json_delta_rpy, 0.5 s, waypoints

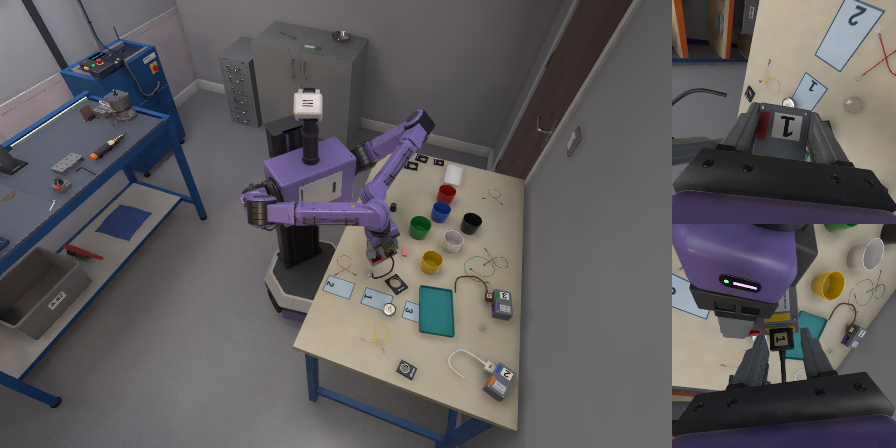R 519 36 255, 10 34 -93, 13 93 36, 42. L 472 7 192, 57 -34 -75, -60 45 -66, 60. Base. Camera 1012 -513 1229, -53 36 -77, 52 85 3

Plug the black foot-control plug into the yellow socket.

{"right": {"position": {"x": -6.9, "y": -84.9, "z": 71.3}, "rotation": {"roll": 1.5, "pitch": -0.2, "yaw": -0.5}, "grip": 0.56}, "left": {"position": {"x": 9.6, "y": 4.3, "z": -1.0}, "rotation": {"roll": -1.5, "pitch": 1.5, "yaw": 3.0}, "grip": 0.53}, "base": {"forward": 0.2, "left": 0.0, "turn_left": 0.0}}
